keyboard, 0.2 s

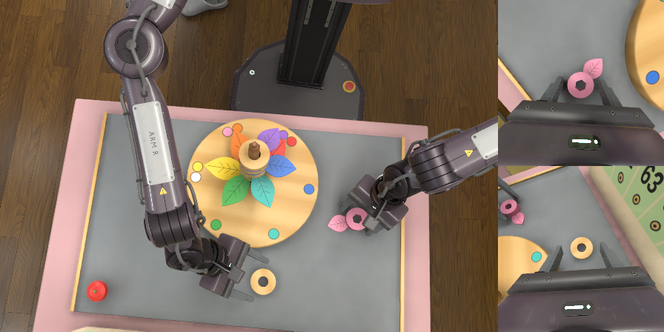R 15 973 -3, 63 73 -26, -39 0 -92, 73. L 247 1014 126, -23 94 -25, -73 0 68, 68. Base. Camera 1044, 0 97 24, 100 0 0

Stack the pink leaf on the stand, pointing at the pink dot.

L> f1 w1 x40
